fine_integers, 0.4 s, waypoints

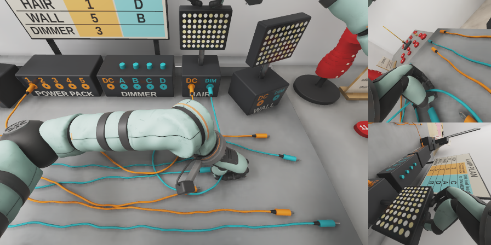R 717 -53 1040, 56 -14 -82, 27 96 1, 6, tips 14 26 89, 15 53 90, 5 36 61. L 392 -99 802, -1 0 -100, 0 100 0, 0, tips 16 -35 91, 16 -41 91, 6 -38 52. Base. Head 0 34. Camera 244 0 1202, 61 0 -79, 0 -100 0
71720,-5304,103971,3479,25057,-915,576,1352,2615,8938,1494,5280,9009,548,3623,6082,39209,-9857,80168,-39,-31352,2,0,1649,-3481,9086,1620,-4130,9150,570,-3804,5227,0,0,0,-18,5922

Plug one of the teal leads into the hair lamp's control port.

71843,-5342,103615,3465,25074,-945,729,1449,2513,9037,1468,5290,9059,536,3648,6049,39351,-9902,79822,-74,-31425,-48,1231,1345,-1674,9079,1419,-6035,9141,570,-3704,5827,-3,-2,-1,-47,5895
